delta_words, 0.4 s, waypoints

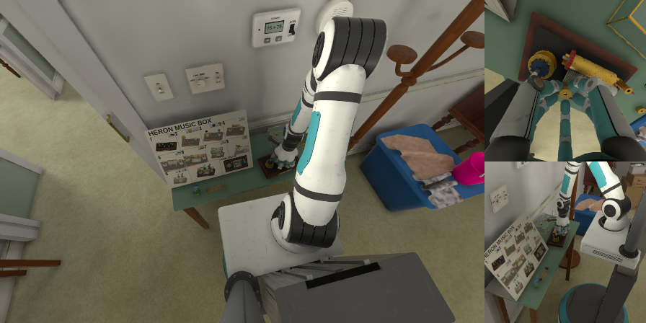R 205 846 450, 0 100 0, 99 0 -11, 26, tips 0 -21 146, 20 -7 146, 12 17 146, -12 17 146, -20 -7 147. Camera 915, 0 88 47, 100 0 0

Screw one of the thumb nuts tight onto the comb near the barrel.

R away 1 ccw 50 open 1t500499501i500500500m500500500r500500500l500500501
